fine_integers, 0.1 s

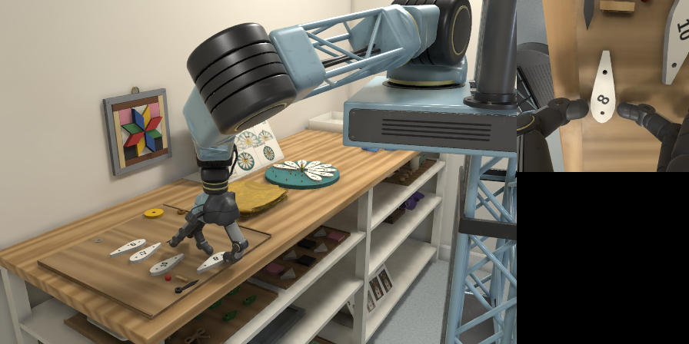R 501 114 20, 3 0 -100, 97 -24 3, 37, tips 0 -31 158, 30 125 157, 0 29 160, -30 125 156. Base. Camera 4 1023 583, 37 -87 -32, -93 -38 -3
50079,11417,1967,24630,19224,319,3685,0,-3106,15805,3034,12476,15696,0,2910,16000,-3035,12516,15643,0,0,0

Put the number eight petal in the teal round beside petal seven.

50136,11384,1722,24628,19220,343,3712,0,-3109,15820,3034,12412,15688,0,2937,15990,-3034,12464,15674,-1,1,1
